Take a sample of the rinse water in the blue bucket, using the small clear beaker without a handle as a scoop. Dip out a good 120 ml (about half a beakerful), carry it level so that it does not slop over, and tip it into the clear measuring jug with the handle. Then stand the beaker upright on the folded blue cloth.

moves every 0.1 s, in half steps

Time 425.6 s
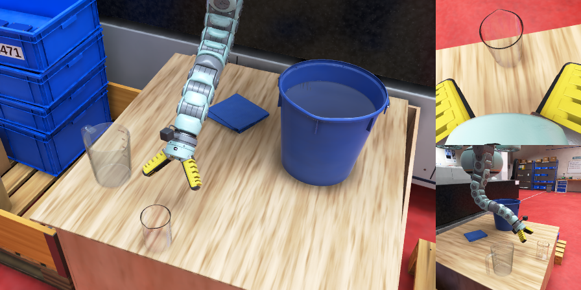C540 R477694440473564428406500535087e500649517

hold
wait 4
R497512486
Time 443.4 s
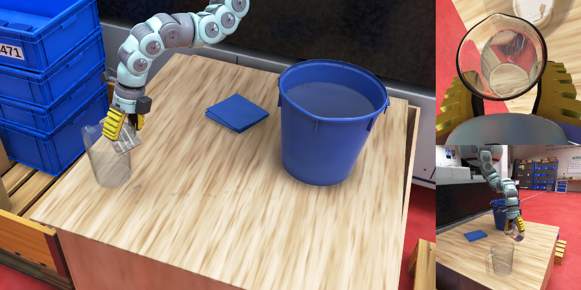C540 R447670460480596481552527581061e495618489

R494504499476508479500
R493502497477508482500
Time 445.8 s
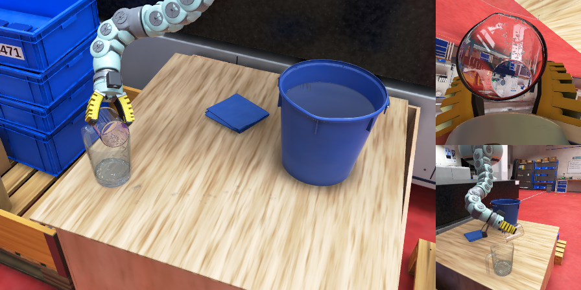C540 R439667465514554417586535537061e469621510

hold
R500500500498500499500
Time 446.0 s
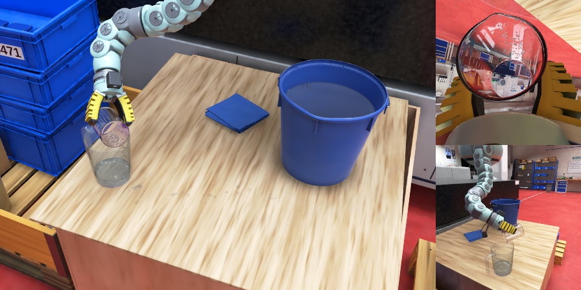C540 R439667465514554417586535537061e469621510

hold
hold
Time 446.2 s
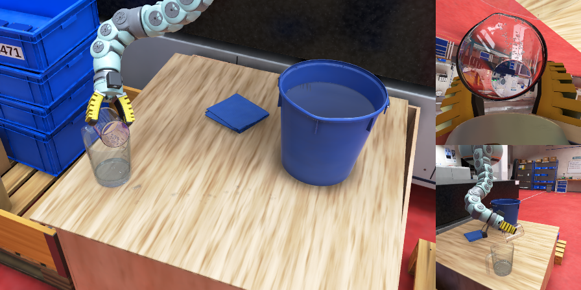C540 R439667465514554417586535537061e469621510

hold
hold
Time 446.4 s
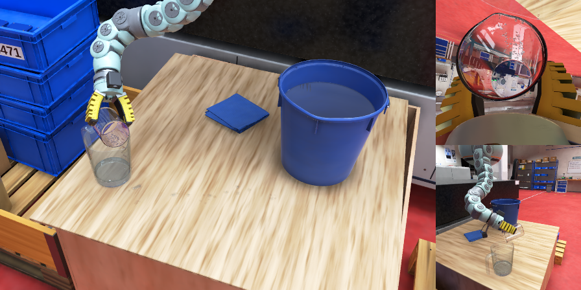C540 R439667465514554417586535537061e469621510

hold
hold
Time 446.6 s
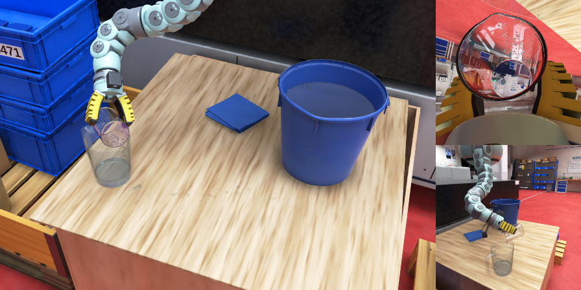C540 R439667465514554417586535537061e469621510

hold
hold
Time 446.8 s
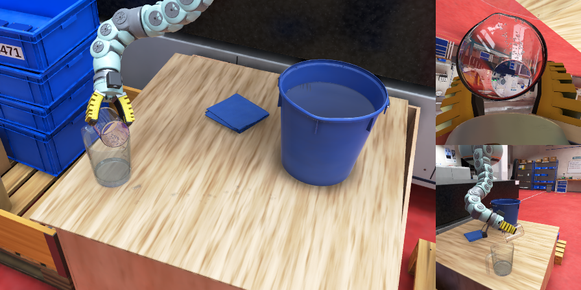C540 R439667465514554417586535537061e469621510

hold
hold
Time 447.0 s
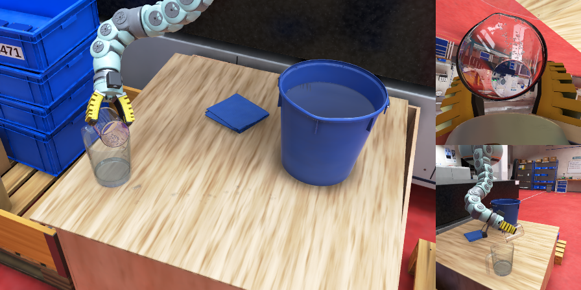C540 R439667465514554417586535537061e469621510

hold
R501490509504500502500
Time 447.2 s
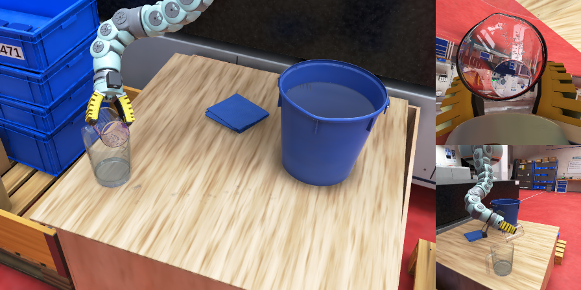C540 R439667465514554417586535537061e469621510

R503480523505502504500
R507480549510506507500
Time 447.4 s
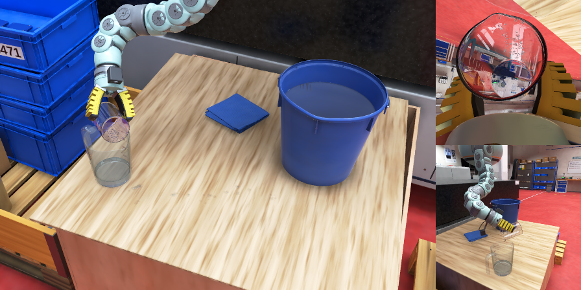C540 R439664468512556418586536537061e471621509

R511488572518510508500
R510496583524514510500
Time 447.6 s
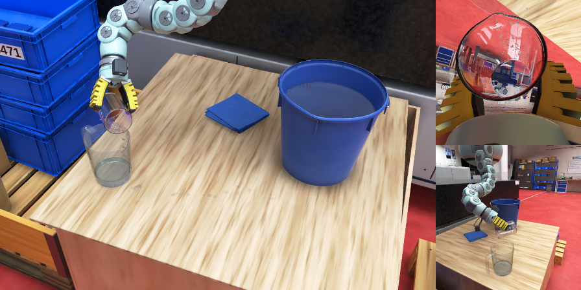C540 R440663474508561421586536536061e475621510

R511504581528518512500
R511508572530522511500
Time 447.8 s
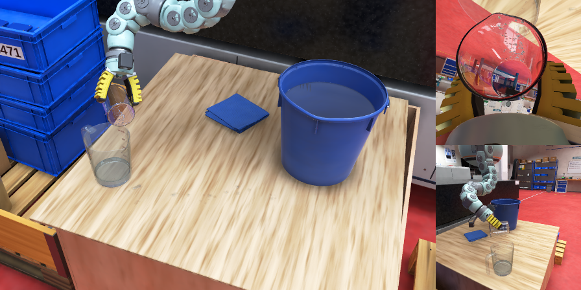C540 R442663484498570428587537533061e480621511

R511510566531526509500
R509510560529526508500
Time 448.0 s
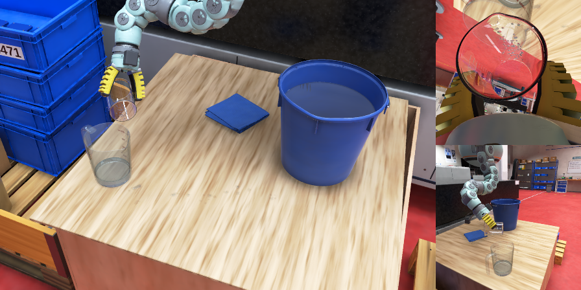C540 R443664490490577437589536529061e486621511

R509512560530526506500
R507512560530526506500
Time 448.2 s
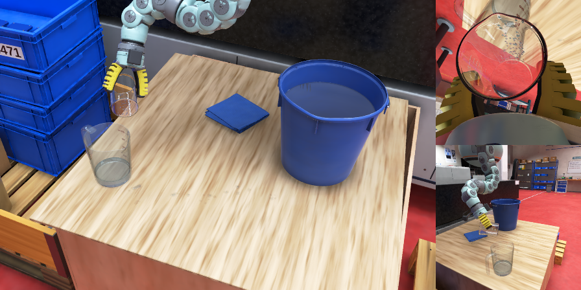C540 R443665496482582446590535524060e490621511

R507514560531528504500
R509514560532528503500
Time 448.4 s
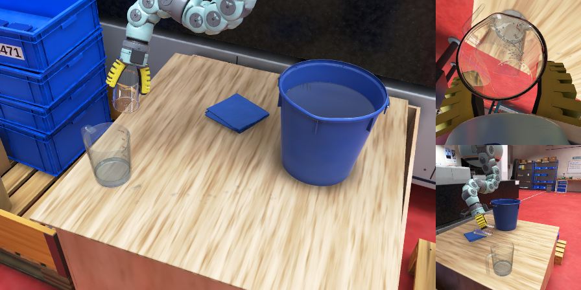C540 R444666502476587456592534519060e494621511

R509516560532528501500
R509514560532528501500
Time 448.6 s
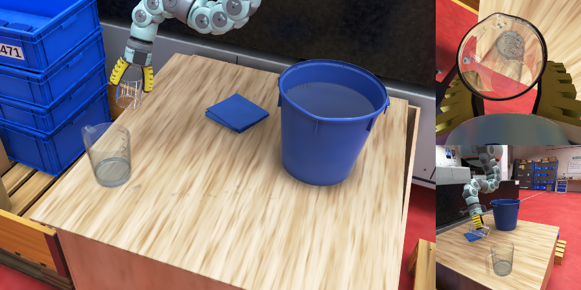C540 R445668508473591468593533514060e497620511

R511514561530528500500
R516514559531526498500
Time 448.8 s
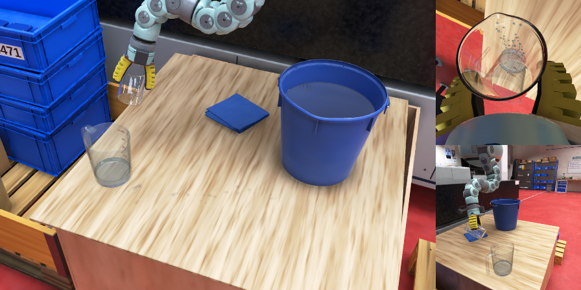C540 R446669514470593481594532508060e500620510

R520516559530526496500
R521516557531528494500
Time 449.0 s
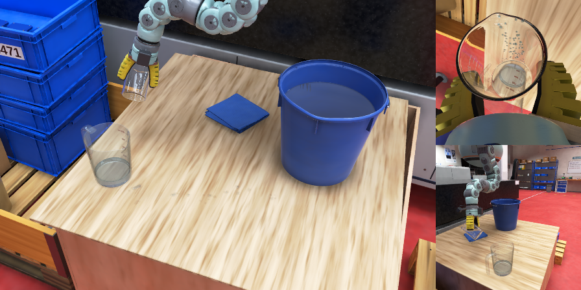C540 R448670520471595493595530503060e502620510

R524516556532528492500
R527516553530528491500
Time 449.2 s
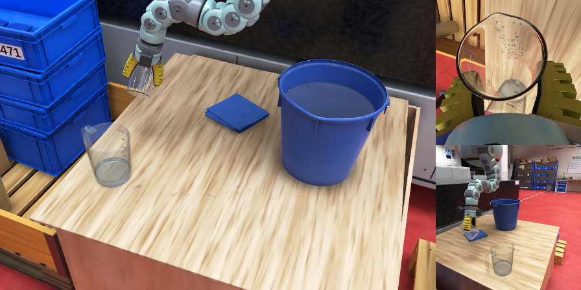C540 R451672525473596506596527496060e504621510

R531516550530526491500
R536516548529526488500
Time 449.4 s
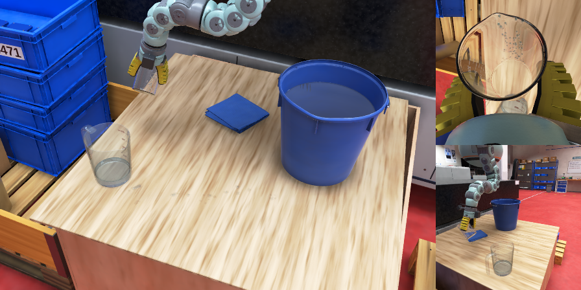C540 R454674530478596518596524490060e505621509

R540514543529526488500
R544514540528528486500
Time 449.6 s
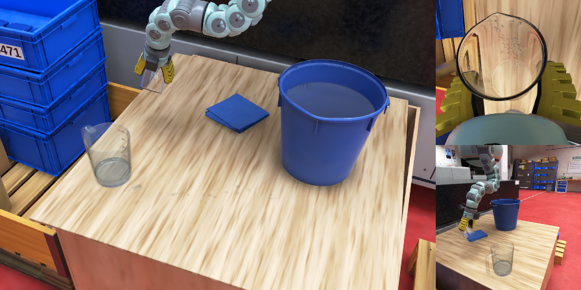C540 R458675535484594529596522483060e506621508

R547516538528528486500e503508497
R549516532527528483500
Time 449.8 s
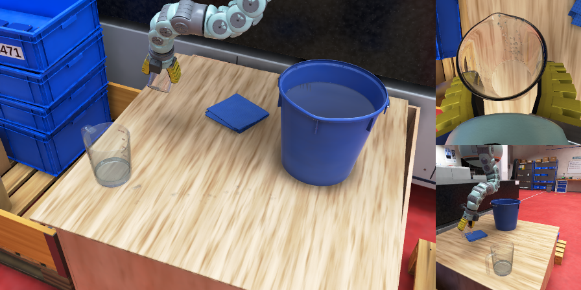C540 R463677538492592539595518475060e506622507

R554514527525526482500
R554512521523526482500
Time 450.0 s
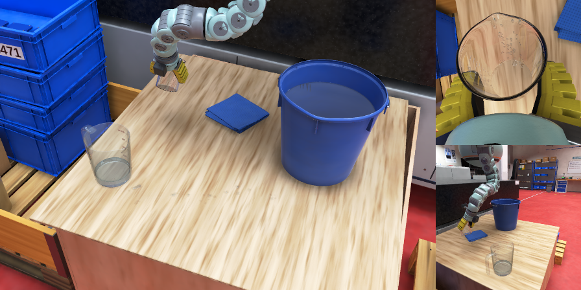C540 R468679541502588547594515468060e506623507

R558514518524526480500
R559514514522528479500
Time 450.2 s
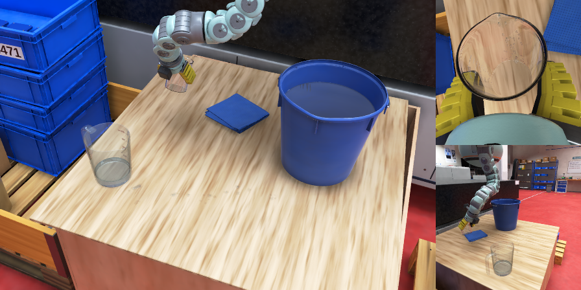C540 R474681543513584553591511460060e506624506

R561514511520528478500
R566516509518528477500
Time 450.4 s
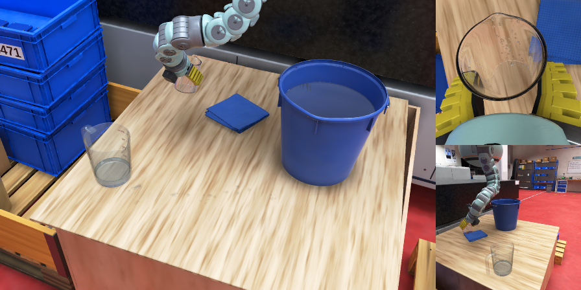C540 R481682544525578557587507452060e505625505

R570516508518526477500
R584522508517526477500
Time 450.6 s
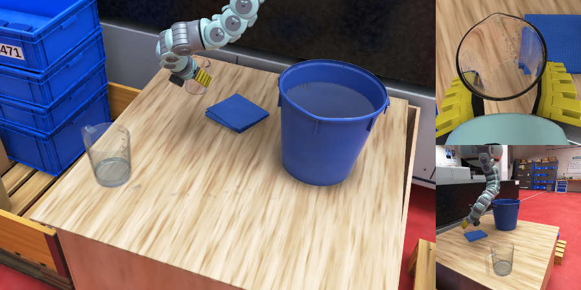C540 R488684545536572559583504445060e504626505

R596530509514524478500
R603542507509518484500
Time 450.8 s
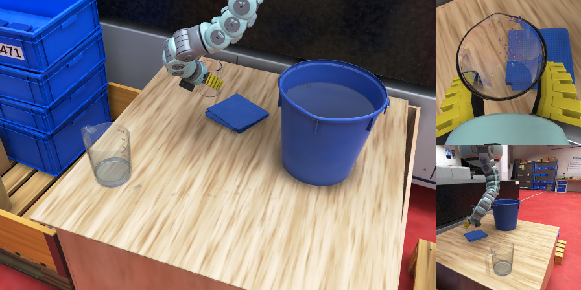C540 R495687545544568559580501440060e505628505

R600548506504510491500
R581552504
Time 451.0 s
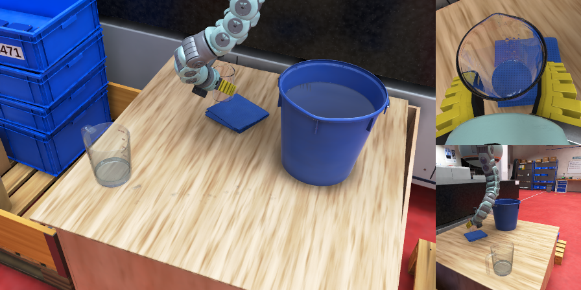C540 R508693546549564559577499436060e509629506

R560554502
R535548500
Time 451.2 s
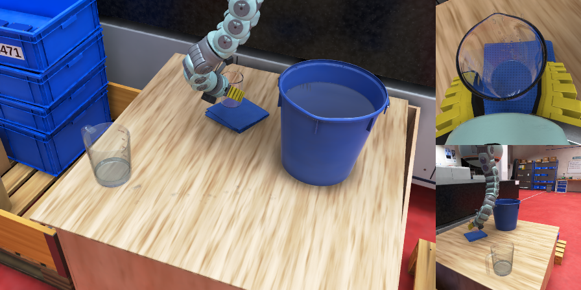C540 R513699547549564559577499436060e510631507

R520538500
R509528499
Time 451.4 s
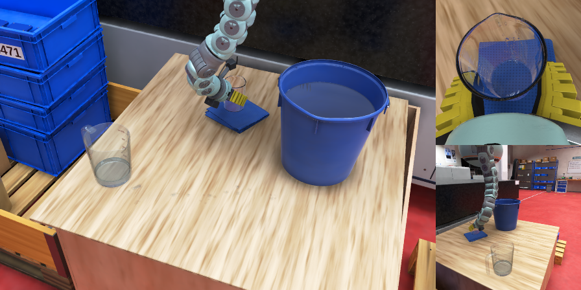C540 R515702547549564559577499436060e509633509

R503524499
R498518499
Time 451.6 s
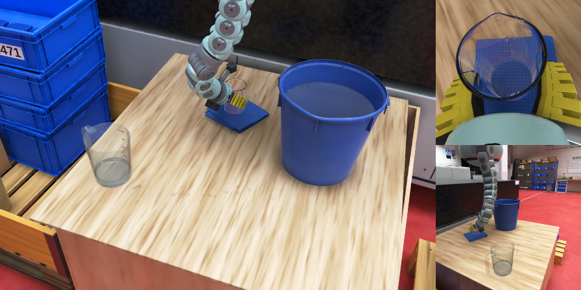C540 R515705547549565559577500436060e507633510

R501512498
R503506499500500500500
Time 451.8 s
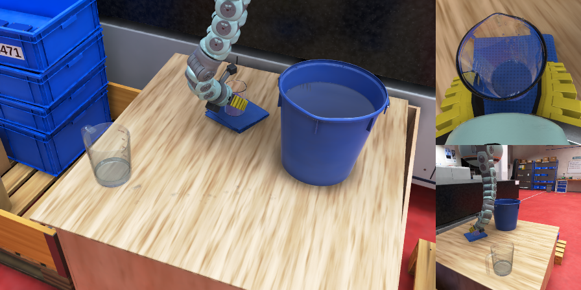C540 R516706546549565558577499436060e505634510

hold
hold
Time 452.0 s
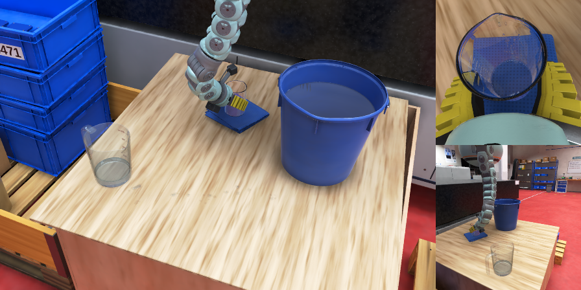C540 R516706546549565559577500436060e505634510

hold
hold
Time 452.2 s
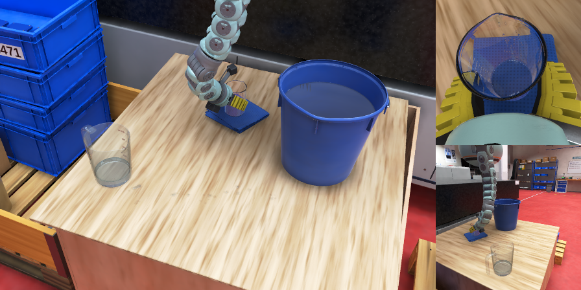C540 R516706547549565558577500436060e505634510

R497502501500500500527
hold
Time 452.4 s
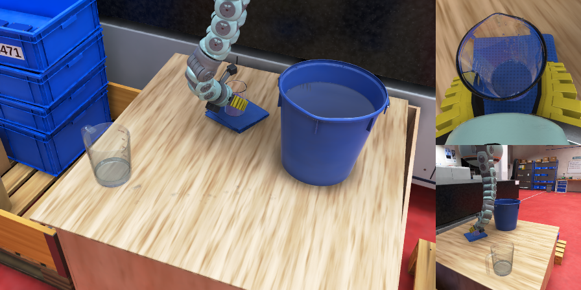C540 R516706547549564559577499436061e505634510

hold
R502500501
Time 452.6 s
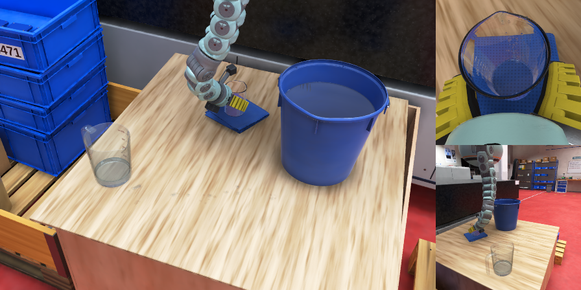C540 R515706547549565559577500436076e504634511

hold
hold
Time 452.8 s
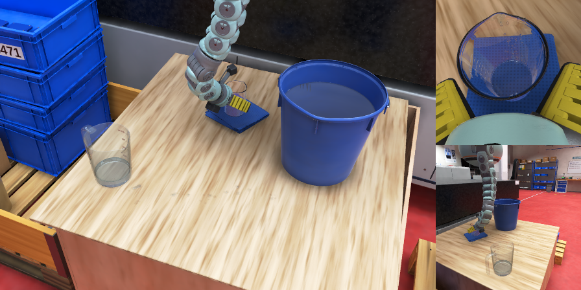C540 R516706547549565558577500436087e505634510

hold
hold
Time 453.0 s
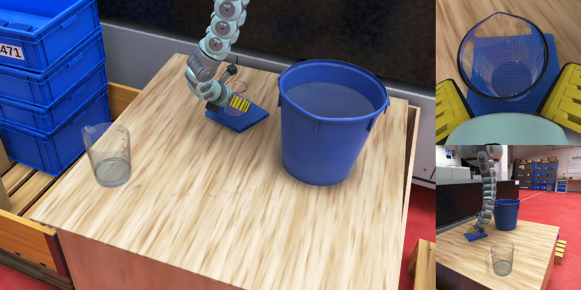C540 R516706547549565558577500436087e505634510

R495496496
R489486489
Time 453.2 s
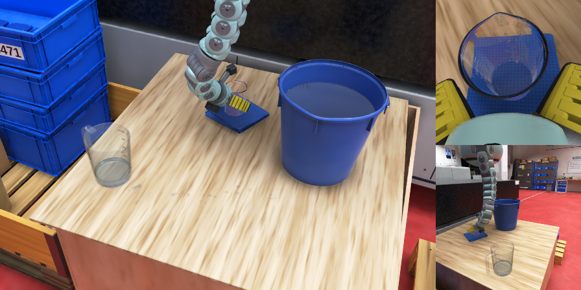C540 R515706546549565558577500436087e505634510

R479474478
R472456468502500501500
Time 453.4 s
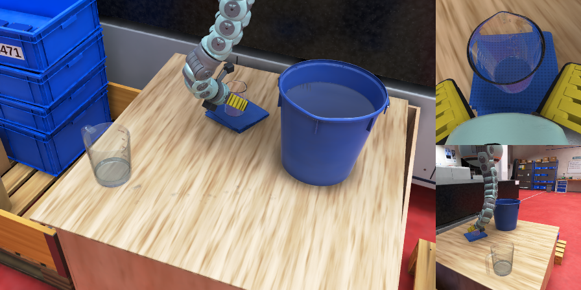C540 R512702544549565558577500436087e506633508

R467442460
R463428458
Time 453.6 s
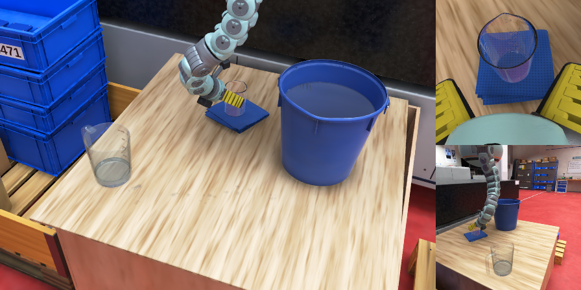C540 R509696540548565558577501436087e509631504

R469426461
R473430467
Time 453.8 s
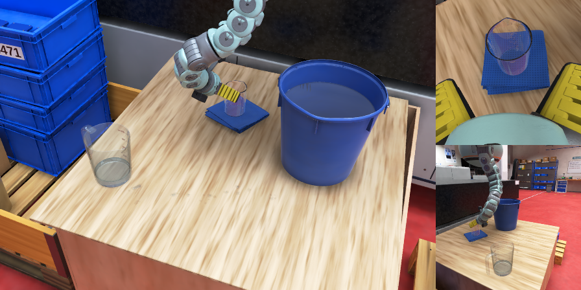C540 R505688536548566558577501436087e510627500

R482444475
R490456483e499480476
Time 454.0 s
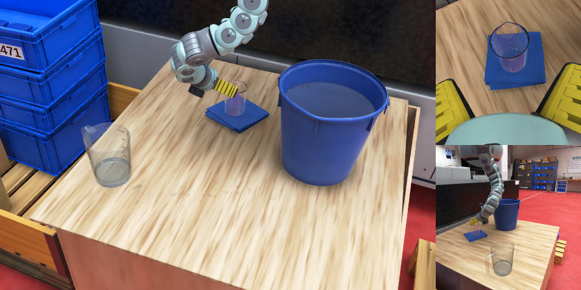C540 R504683533548565558577501436087e511625498

R496470489e496486479
R498484495
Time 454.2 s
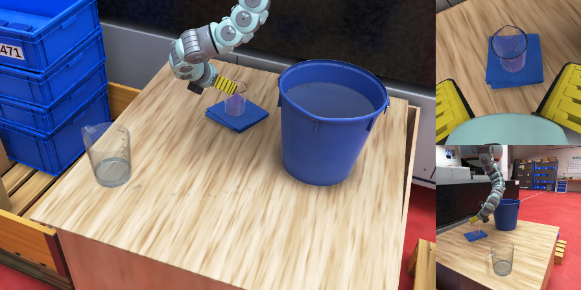C540 R503680532548565559577501436087e511623495

hold
R499500502
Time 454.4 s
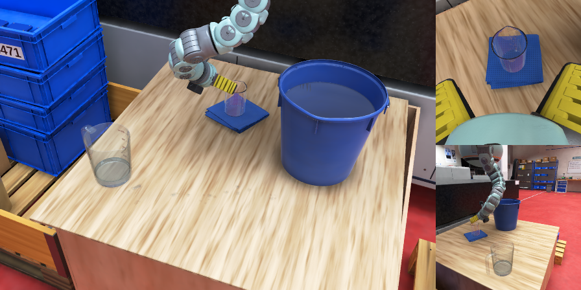C540 R503680532549565559577500436087e511622495

hold
hold
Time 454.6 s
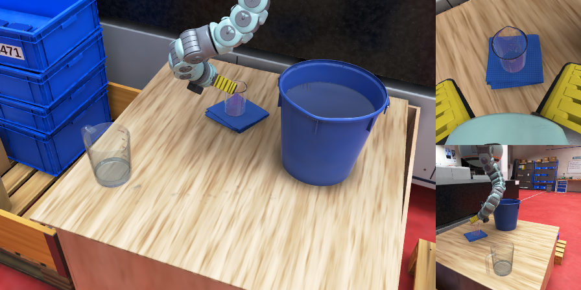C540 R503680532549564559577500436087e511623495

hold
hold
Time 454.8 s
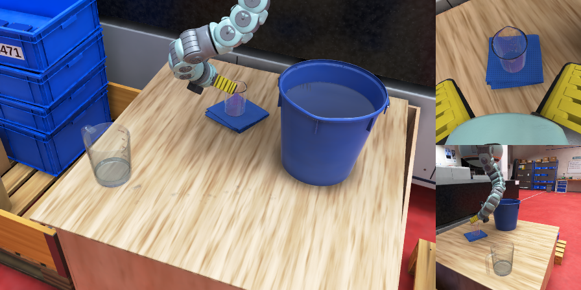C540 R503680532549564559577500436087e511623495

hold
hold
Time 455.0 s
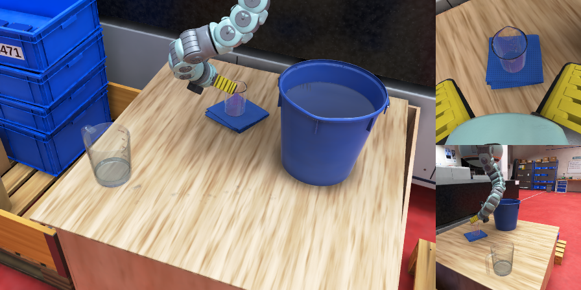C540 R503680532549564559577500436087e511623495

hold
hold
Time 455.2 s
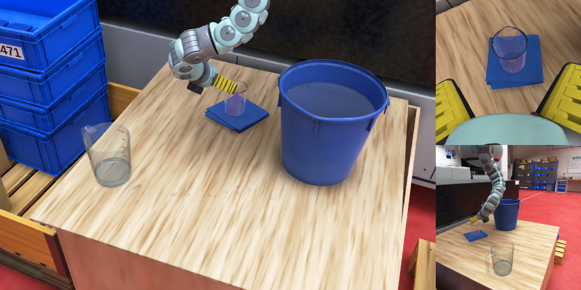C540 R503680532549564559577500436087e511623495

hold
hold
